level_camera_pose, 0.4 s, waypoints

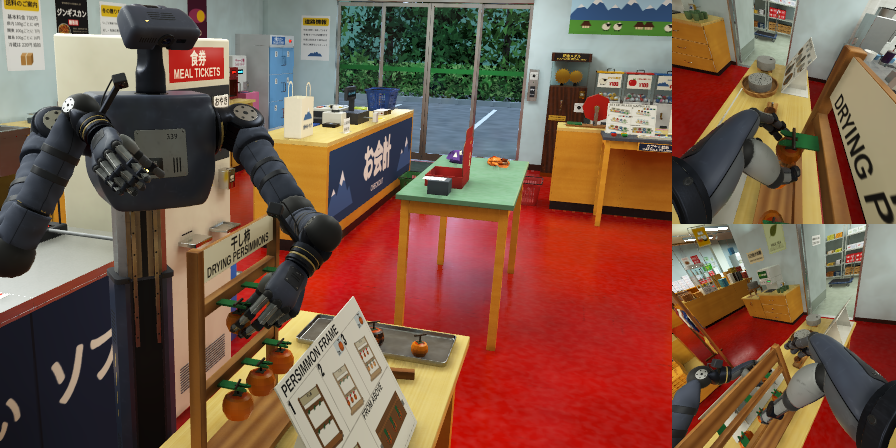R -333 249 1252, 78 62 -5, 0 -8 -100, 96, tips 15 -12 123, 21 106 124, 4 106 125, -13 107 122, -28 104 102. L -151 483 1143, -70 72 -2, -8 -6 99, 50, tips 16 -14 124, 24 -80 126, 6 -79 125, -10 -41 58, -22 -41 53. Base. Camera 771, 1 25 97, 100 -3 0
R417562563578562495500492400096t500500500i500500500m500500500r500500500l500500500 L462621536430572498492494599050t500500500i500500500m500500500r500500500l500500500 B500500500

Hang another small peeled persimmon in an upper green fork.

L464620536430571498491494599053t499501500i499499500m500498500r500501505l500501506
